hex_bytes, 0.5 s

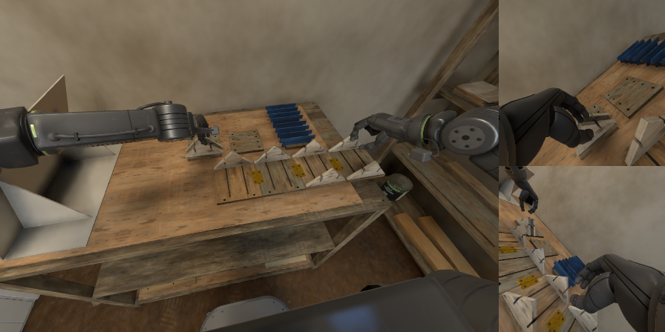R 289 342 369, -21 94 26, -47 -32 82, 17, tips 13 25 104, 20 54 105, 6 54 105, -8 34 55, -18 33 50. L -137 396 443, 10 98 18, 9 17 -98, 17, tips 12 -24 104, 20 -54 105, 6 -54 105, -8 -34 55, -18 -33 50. Base. Head -11 50. Camera 527, 0 77 64, 100 0 0

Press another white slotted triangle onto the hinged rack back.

8CB87D7BB7587D5739CAF8008008008008008008008008008008008008008008006EB59A90C68986B6FCC84800800800800800800800800800800800800800800800800800800800800
